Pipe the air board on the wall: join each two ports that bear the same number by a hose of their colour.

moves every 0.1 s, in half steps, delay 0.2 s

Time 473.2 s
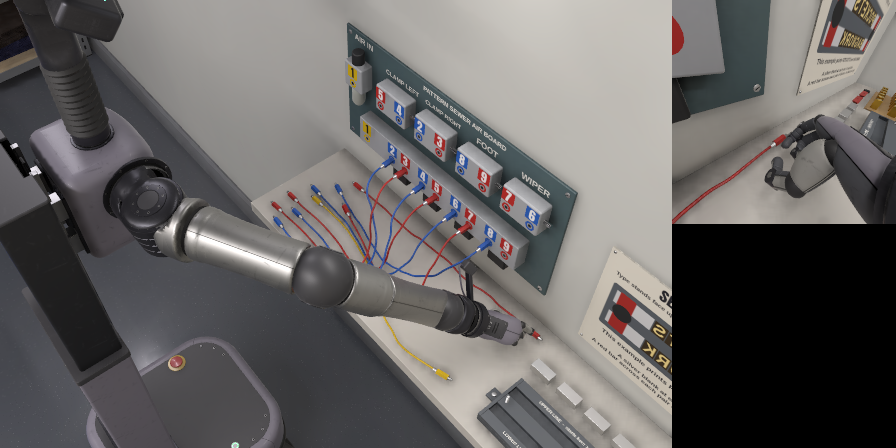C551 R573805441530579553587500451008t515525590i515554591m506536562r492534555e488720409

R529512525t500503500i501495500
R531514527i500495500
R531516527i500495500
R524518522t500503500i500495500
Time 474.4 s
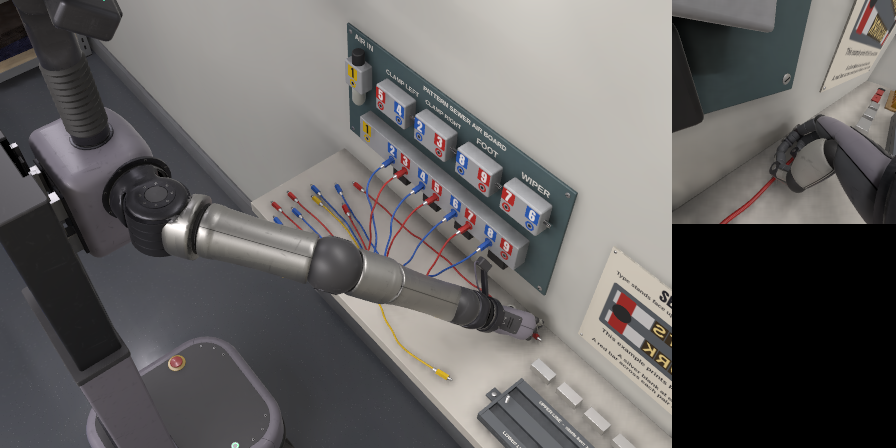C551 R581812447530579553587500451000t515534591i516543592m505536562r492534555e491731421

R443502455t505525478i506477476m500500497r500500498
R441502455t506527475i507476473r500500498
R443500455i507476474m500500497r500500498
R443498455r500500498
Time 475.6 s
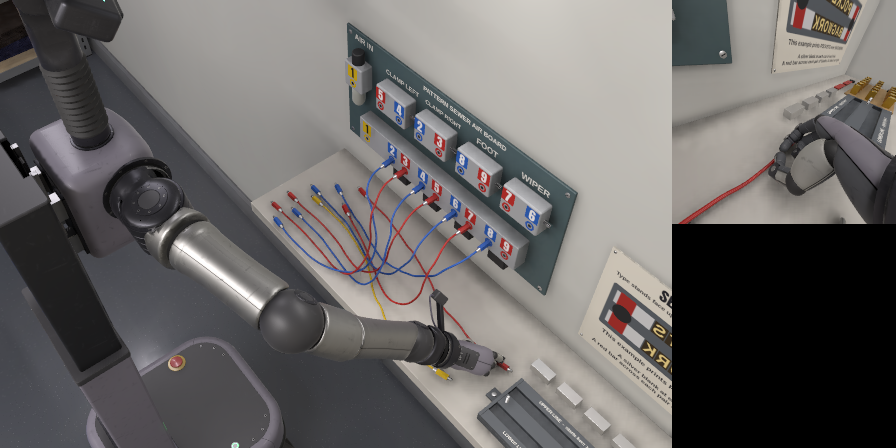C551 R559809428530579553587500450002t515529590i515550591m505537559r492534555e476724392

hold
hold
R498498502
hold
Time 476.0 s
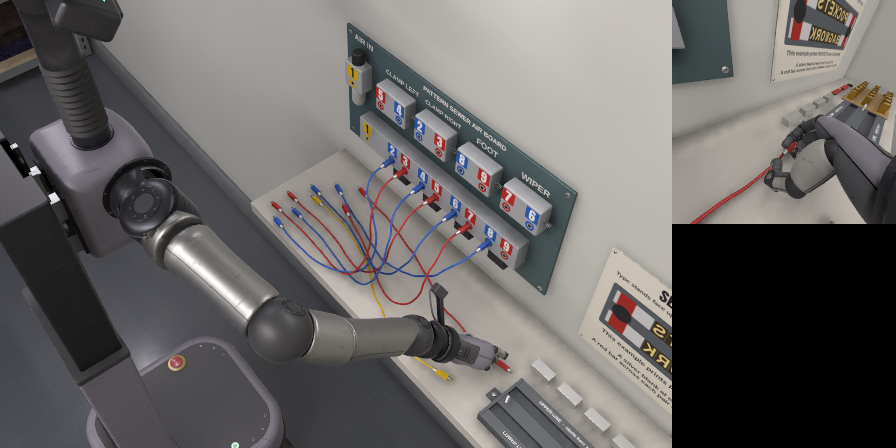C551 R559805428530579553587500451010t514523591i514556592m505536562r492534555e473724389

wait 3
R496498503 B500499500
R493498507 B500497500
R490498510 B501494500
R486498513 B501492500
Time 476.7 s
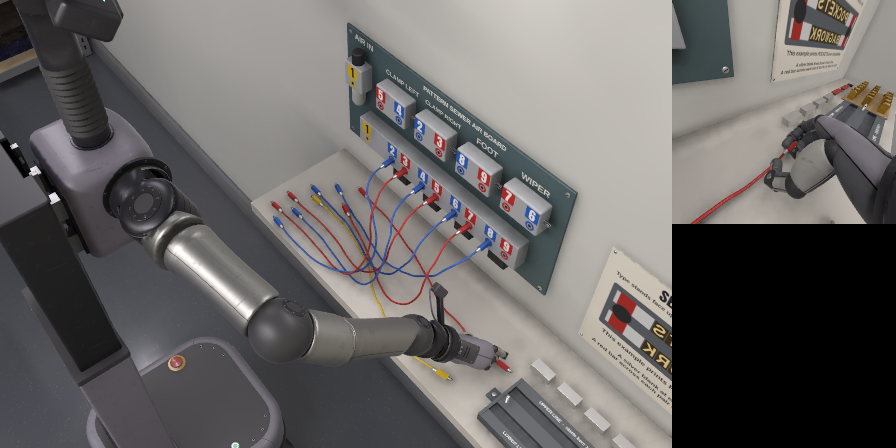C551 R559805429530579553587500451010t514523591i514556592m505536563r492534555e473724389

R483498517 B501490500
R479498522 B501488500
R476496525 B502486500
R474498527 B502485500
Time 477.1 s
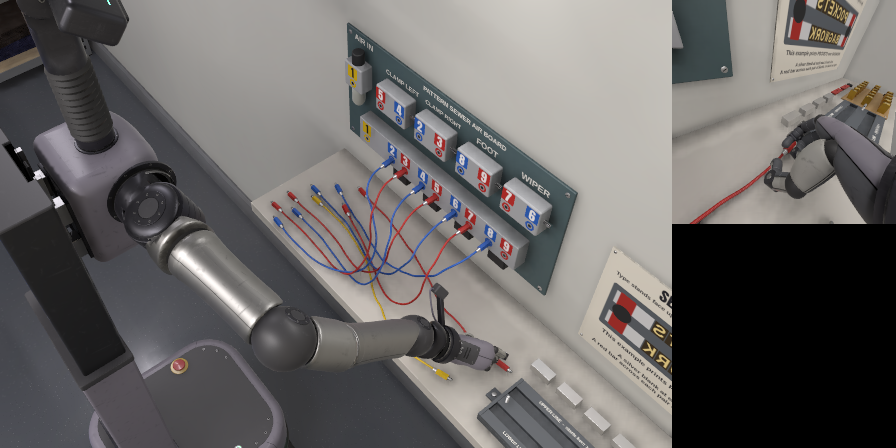C551 R559805428530579553587500450010t514523591i514556592m505536563r492534555e474724386

R473500529 B502484500
R471498530 B502484500
R469498530 B502484500
R471498530 B502485500
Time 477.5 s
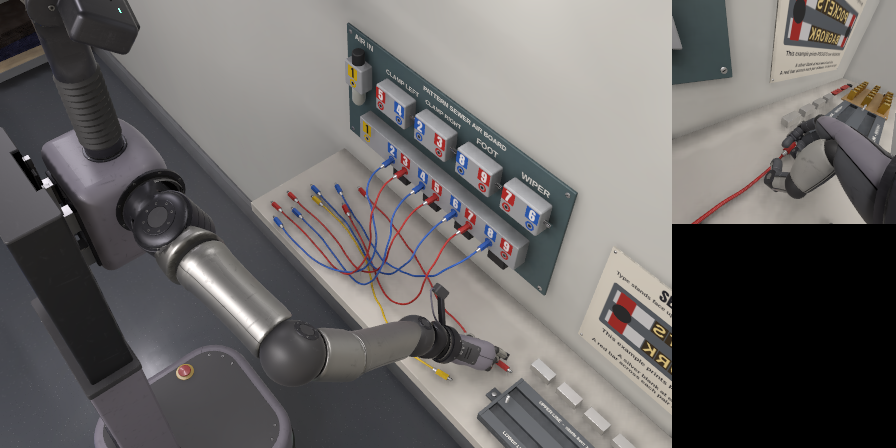C551 R559805428530579553587500451010t514523591i514556592m505536563r492534555e478725381

R471498530 B502485500
R472498527 B502486500
R476498525 B502487501
R479500522 B501489501
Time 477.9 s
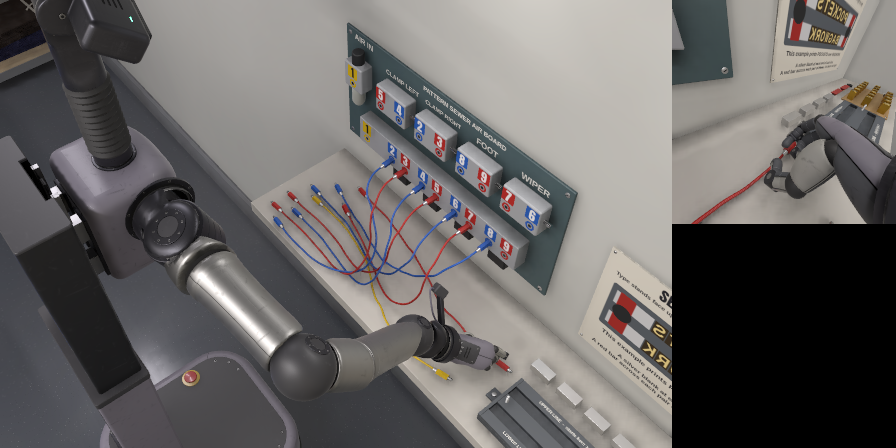C551 R559804428530579553587500450010t514523591i514556592m505536563r492534555e483725375

R481500520 B501491500
R484498515 B501493499
R488498510 B501495500
R493498507
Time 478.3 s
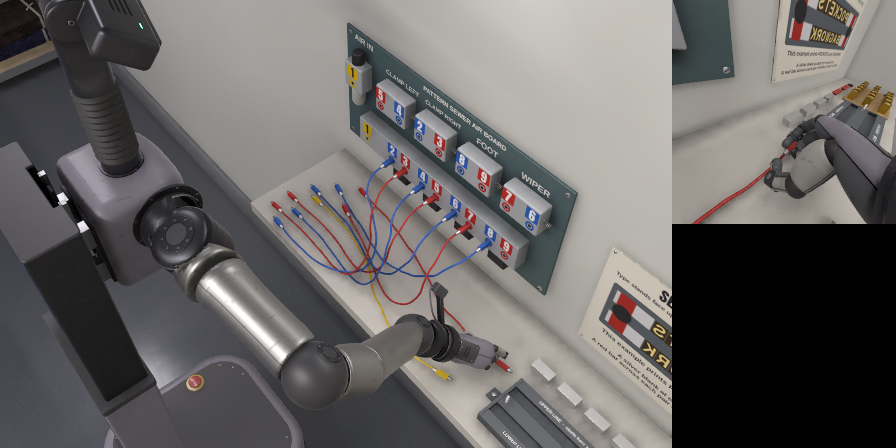C551 R559805429530579553587500451010t514523591i514556592m505536563r492534555e485725373

hold
hold
hold
hold
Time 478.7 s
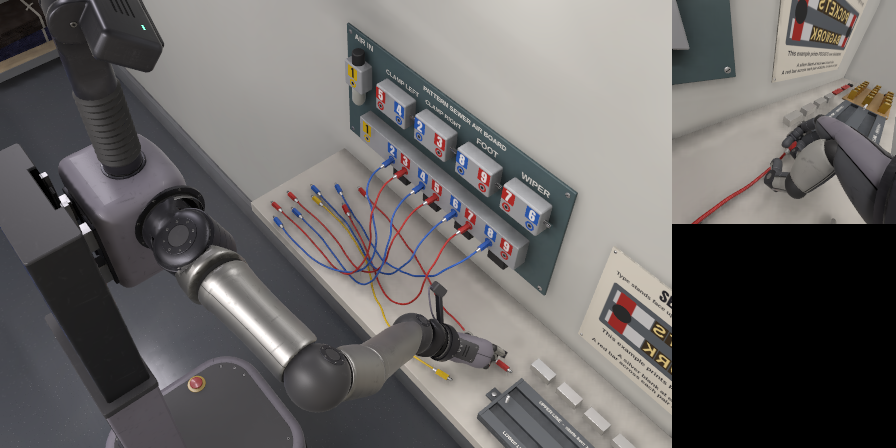C551 R558804429530579553587500451010t514523591i514556592m505536563r492534555e486725372

R500498500500504500500t500499500
R498498500498510502500
R498496500497520505500
R498496500497528507500
R500496500497536509500
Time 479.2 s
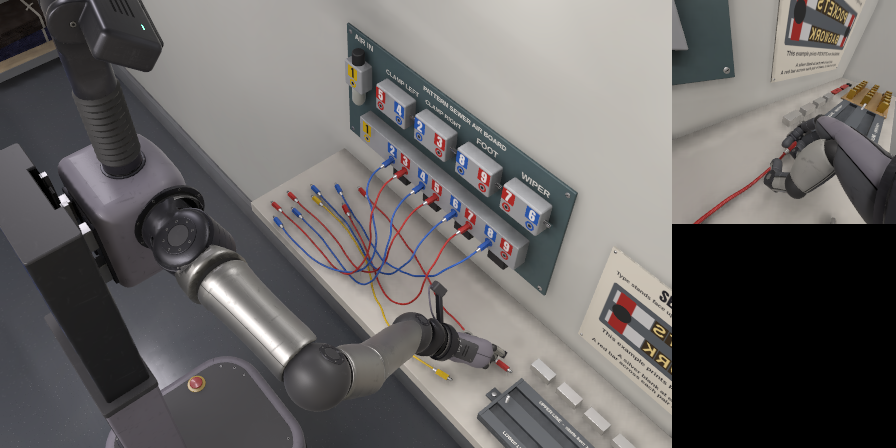C551 R558804429531579552585501448011t514523591i514556592m505536563r492534555e487725373

R500496500498540511500
R500498498496542511500
R500498498496542511500
R500498498494544511500
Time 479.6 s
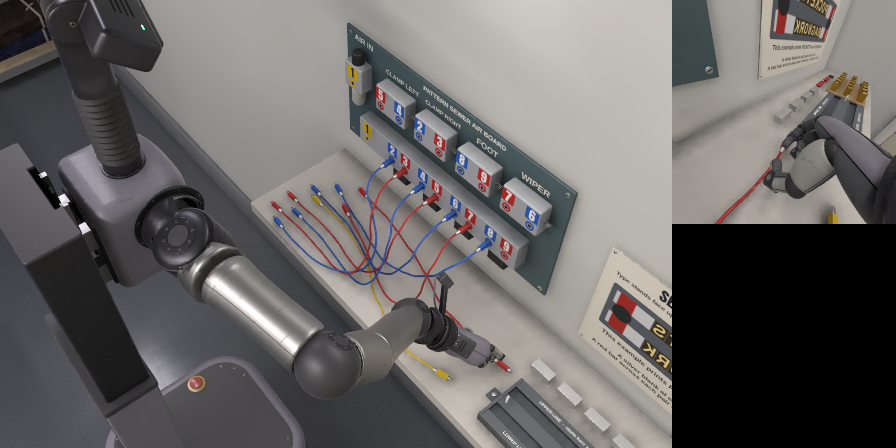C551 R559804428537582544573504431011t514522591i514556592m505536563r492534555e492722377

R500496498496544511500
R500496498496544511500
R500498498496544511500
R500498498496544511500
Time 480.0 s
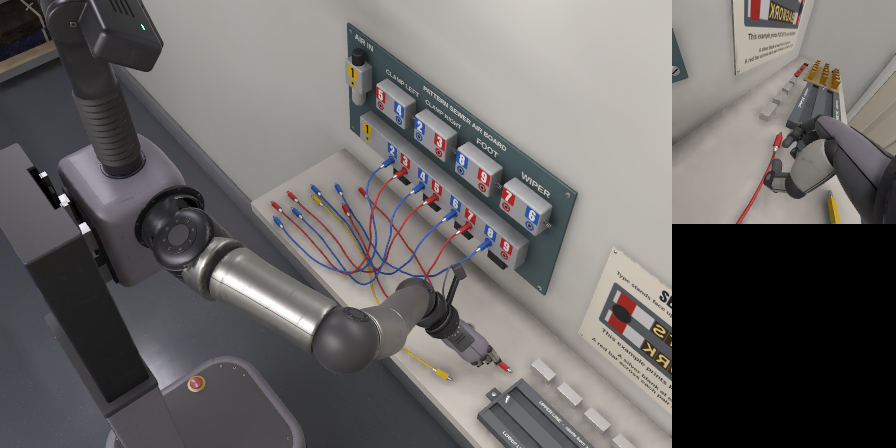C551 R559804428541585532552506415011t514522591i514556592m505536563r492534555e498719385

R500498498496544511500
R500498498496542511500
R500500498496542511500
R500500498496542511500
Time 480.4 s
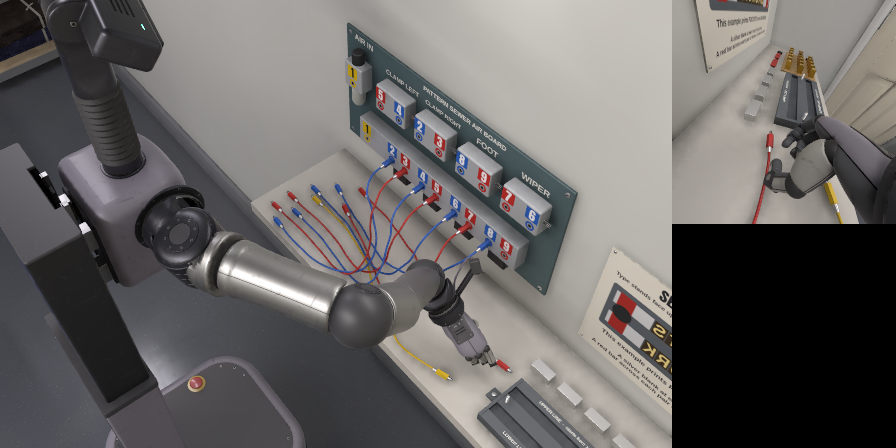C551 R559804427542588521532507405011t514522591i514556592m505536563r492534555e502717392

R500500498496542511500
R500498498496542511500
R500498500496542511500
R500498500496544511500
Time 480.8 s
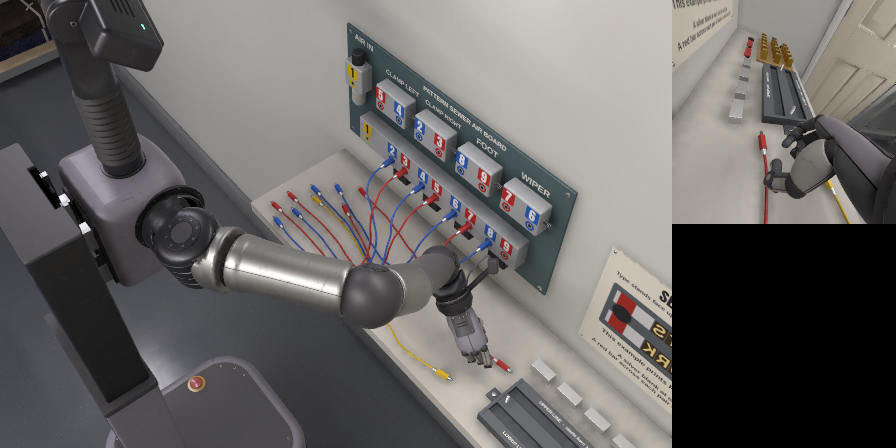C551 R559804426540591508507506400011t514522591i514556592m505536563r492534555e505717400

R500500500496542511500
R500500498496540511500
R500500500495534509500
R500502498497526507500
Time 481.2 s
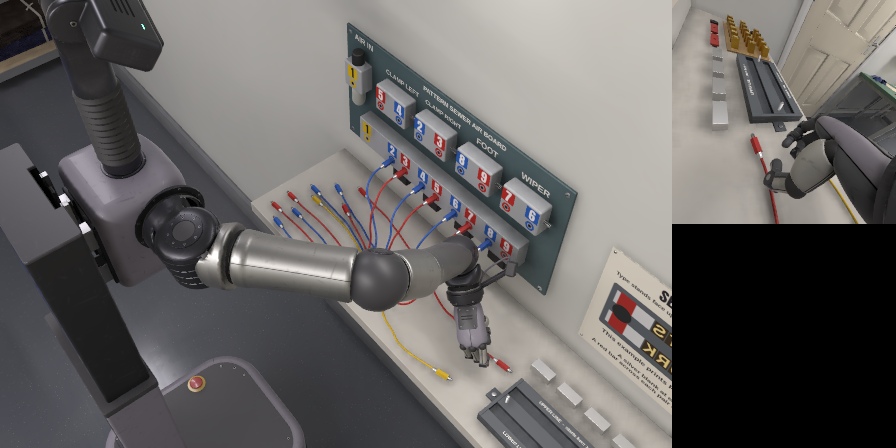C551 R559805425535594496481503402011t514522591i514556592m505536563r492534555e508718407

R500502500499518504500
hold
hold
hold
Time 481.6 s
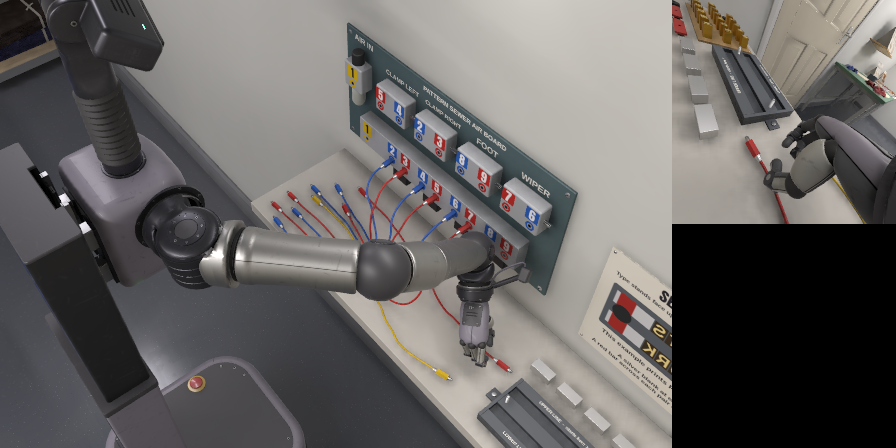C551 R560805424529595489464500407011t514522591i514556592m505536563r492534555e509721413

hold
R506502497499490494500t500497500i500503500
R513508494498480490500
R523514490496468487500
R526518487495462485500
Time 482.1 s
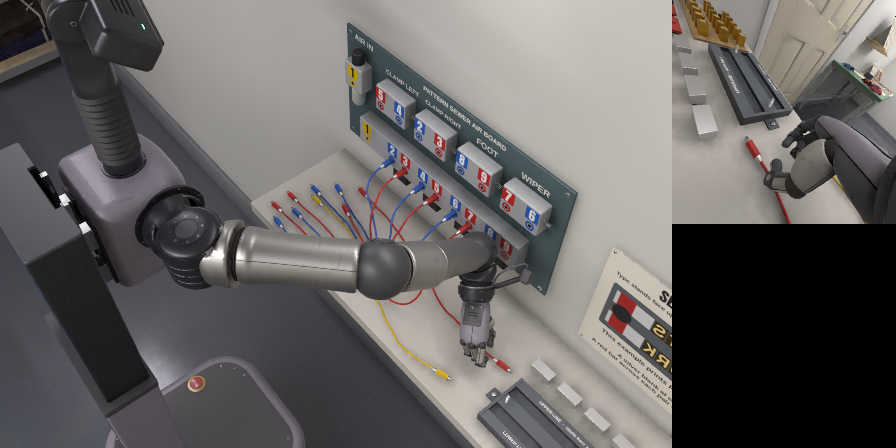C551 R560806424529595489464500407012t514522591i514556592m505536563r492534555e509721413

R527522489495460485500
R523524490498466486500
R513524494499478492500
R506524497
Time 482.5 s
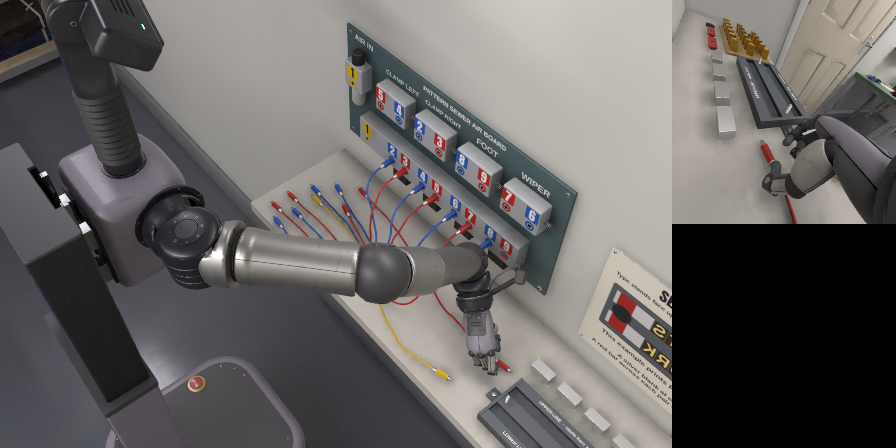C551 R565809422540592494486500401015t514520591i514559592m505536563r492534555e508722411

R500516500500496498500
hold
hold
Rt500504500i500496500
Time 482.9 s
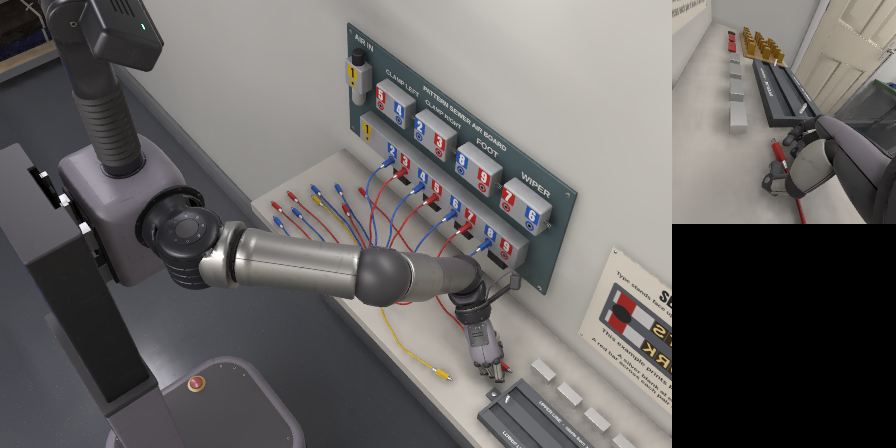C551 R567813422542591497493500400015t514520591i514559592m505536563r492534555e508723411

Rt500505500i500495500
Ri500495500
Rt500503500i501495500
Ri501495500
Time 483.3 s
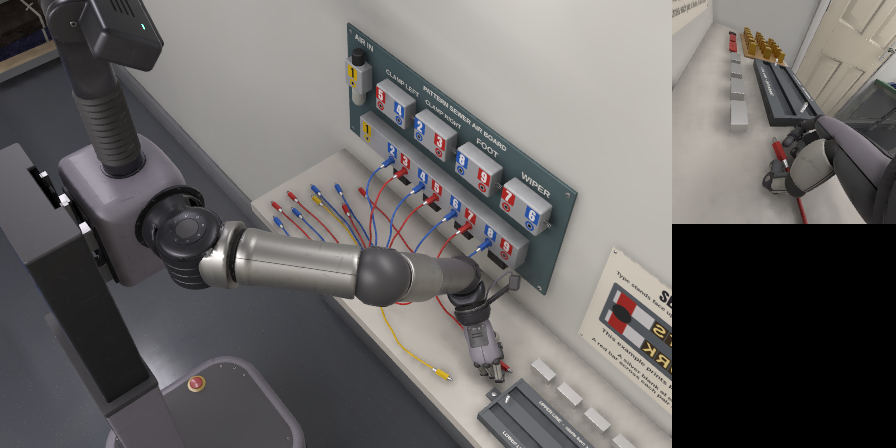C551 R567813422543590497493500400011t515522591i514556592m505536563r492534555e508723411

Rt500502500i501495500
Rt500502498i501496498m500500499
Rt501511494i502489493m500500498r500500498
Rt502519489i503483487m500500497
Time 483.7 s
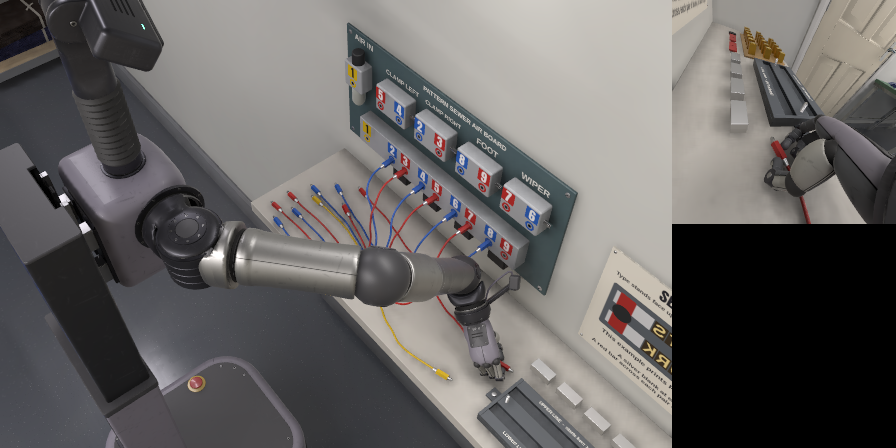C551 R567813422542590497493500400006t515525591i515551592m505536563r492534555e508723411

Rt502519489i503484488m500500497r500500498
Rt503520489i503483489m500500497r500500498
Rt503519490i503484490m500500497r500500498
R498496500t502514493i502487493r500500498
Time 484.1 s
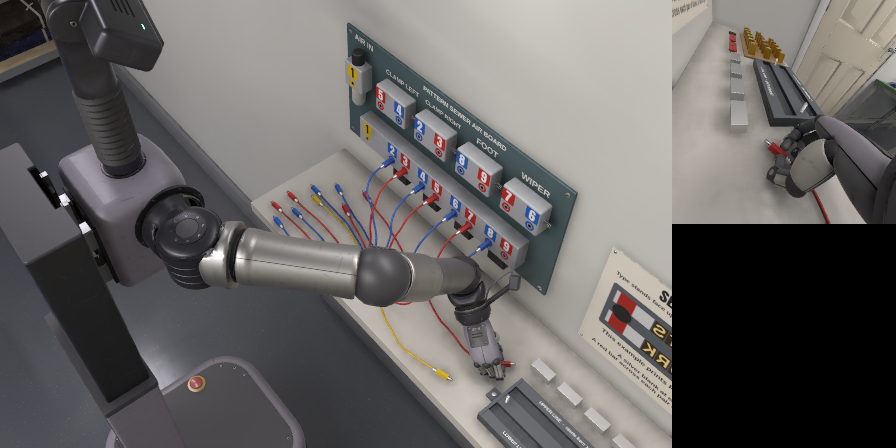C551 R567813422542590497493500400001t514528589i516547589m505536560r492534553e508723411

R498486498t502513493i502488493m500500497r500500498
R495474497t503515491i503486491r500500498
R488460492t503511494i502490494m500500497r500500498e494482467
R482456489t502508496i501492496r500500498
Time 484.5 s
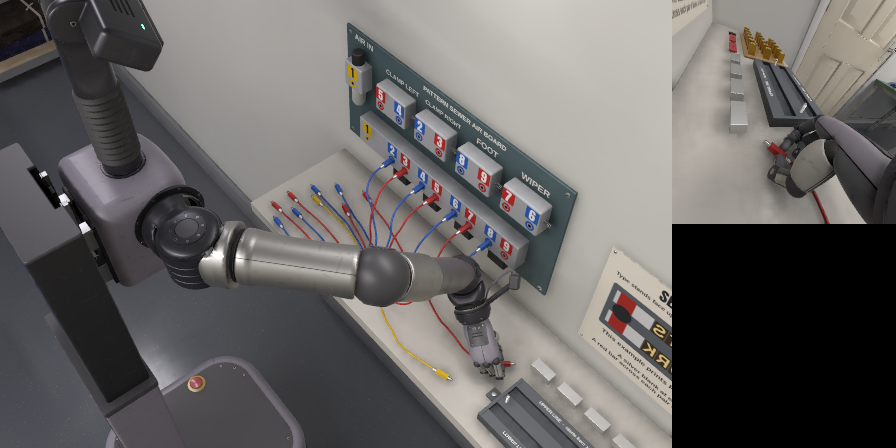C551 R567812422542591497493500400000t514529590i516547591m505536557r492534551e508723411

R484466491m500500498r500501498
Rm500501499
hold
hold
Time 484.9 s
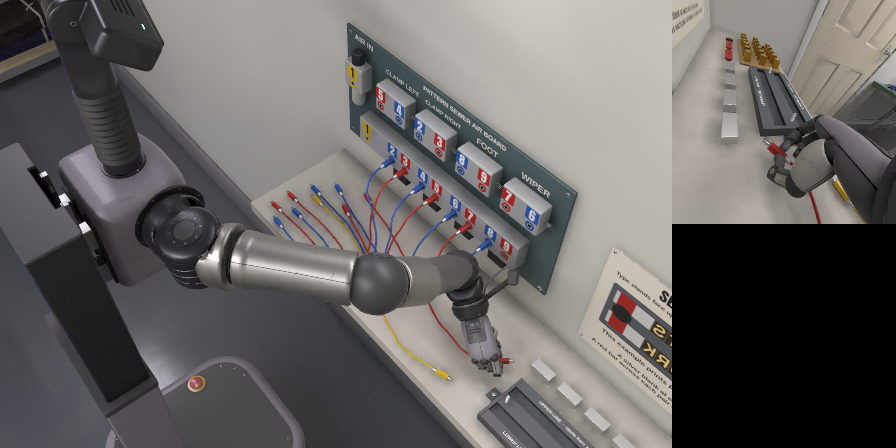C551 R564806420543590497493500400001t515529590i516547591m505537554r492535548e507719405

R498498500t502508496m500501499r500501499
hold
R498492500
R496484501502498502500
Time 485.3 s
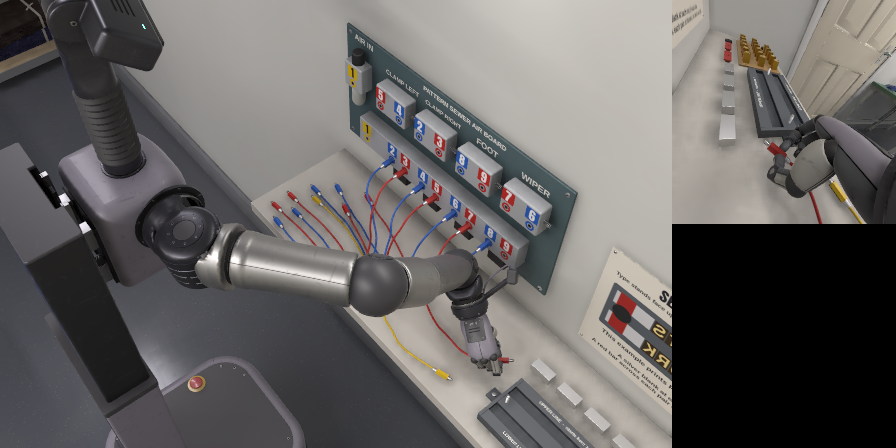C551 R564806420542590497493500400001t515529590i516547591m505538553r492535548e507719405

R494468501507492503500
R492450499515484503500
R488434500519478505500
R484426503525472506500
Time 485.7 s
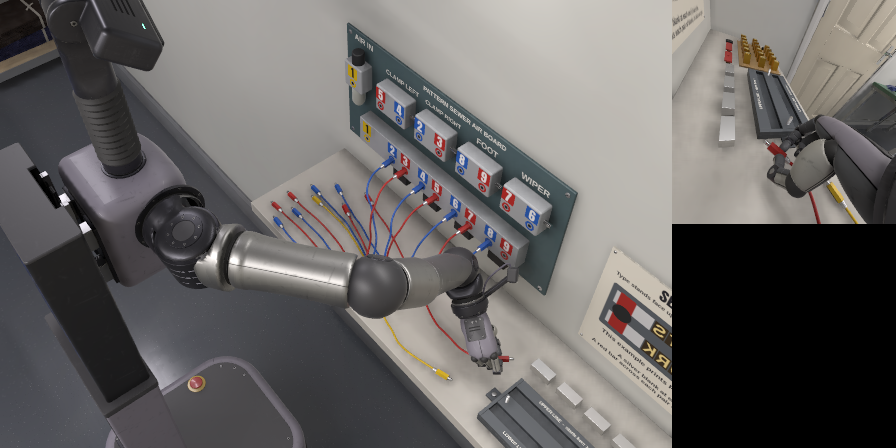C551 R564804420542591499495501400001t515529590i516547591m505538552r492536547e506718403

R483422509526470508500
R482424513528468507500
R479426520528468507500
R476430525528468507500
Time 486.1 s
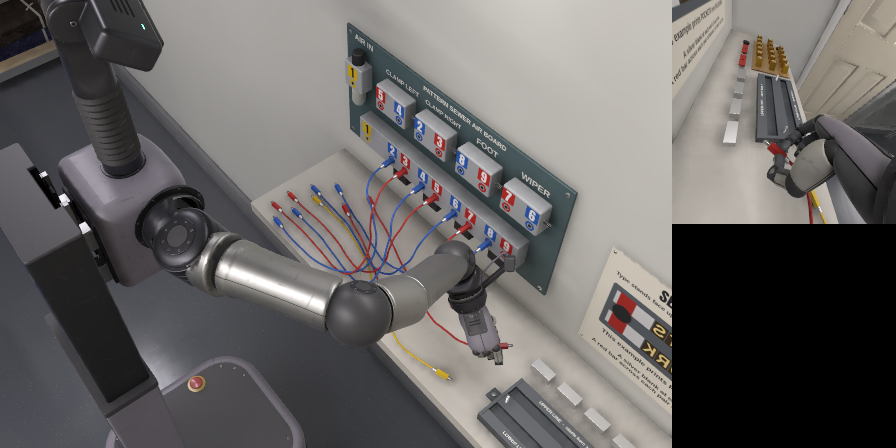C551 R562790421537591519511516402001t515529590i516547591m505538552r492536547e497715384

R473436533526468508500
R473442541526468508500
R473454552528468507500
R476466561528468507500
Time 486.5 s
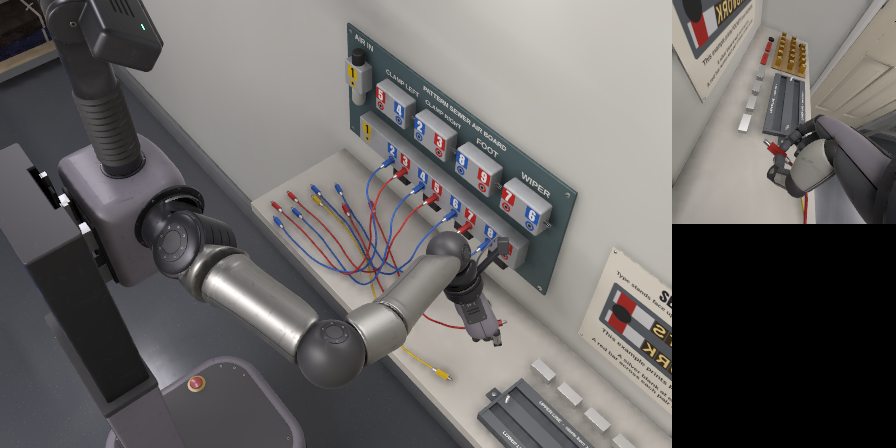C551 R558780425529588537526531408001t515529590i516547591m505538552r492536547e491719376

R482482570528468507500
R491496575528468507500
R501510573526472508500
R510520567521476506500t503509495i502491494
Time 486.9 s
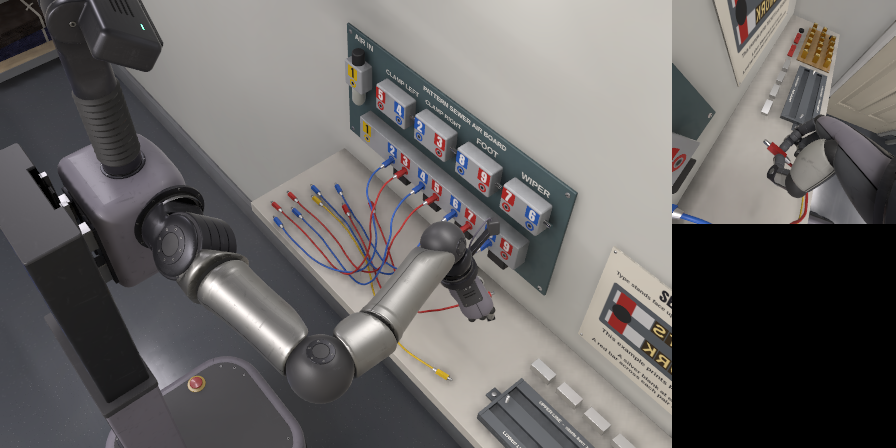C551 R553773437514581557542547423001t515529590i516547591m505538552r492536547e488720373

R514522556517482503500t503512494i503489493
R514520542511488502500t503514492i503487491
R511514527t502516491i503486490
Rt502512494i503489493
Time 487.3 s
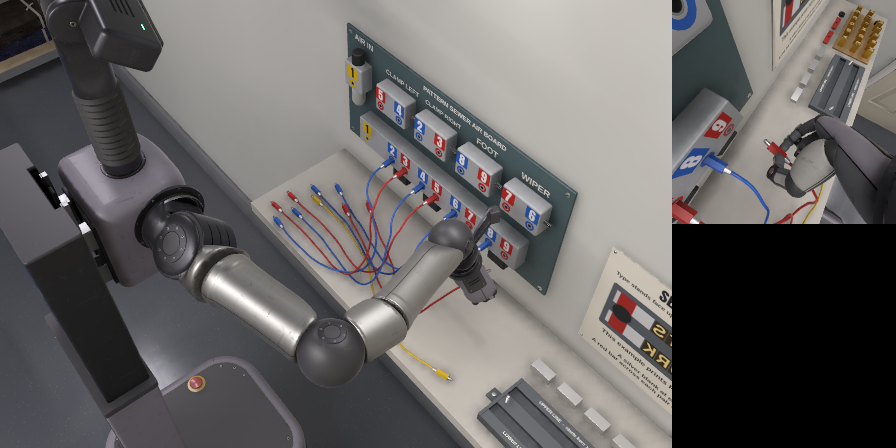C551 R554776447504574567550557435001t516529590i516547591m505538552r492536547e492717377

Rt501508496i501492495r500500499
hold
hold
R507498507500496500500
